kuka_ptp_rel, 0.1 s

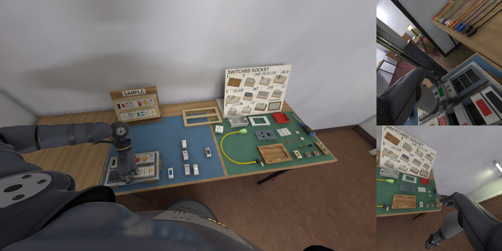R joints 88 112 -69 129 -97 73 -146, 360 -470 351, 0 0 -100, 97 -25 0, 96, tips 15 -12 123, 21 106 124, 4 106 125, -13 107 122, -28 104 102. L joints 49 76 -86 118 99 -80 -123, 235 320 50, -1 -4 -100, 93 37 -3, 41, tips 15 -18 124, 24 -74 125, 6 -74 125, -10 -43 57, -22 -41 52. Torso joints 753. Base. Camera 122 17 656, 59 14 -80, 23 -97 0

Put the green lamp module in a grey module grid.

R: PTP_REL {A1 -0.01, A2 -0.05, A3 0.02, A4 -0.01, A5 -0.02, A6 0.03, A7 0.03}
L: PTP_REL {A1 -0.18, A2 -0.22, A3 -0.08, A4 -0.35, A5 -0.13, A6 0.18, A7 -0.17}
L: GRIP(25.7)
L: SET_thumb({thumb_x 0.2, thumb_y 2.0, thumb_z 0.5})
L: SET_index({index_x 0.4, index_y -1.7, index_z 0.8})
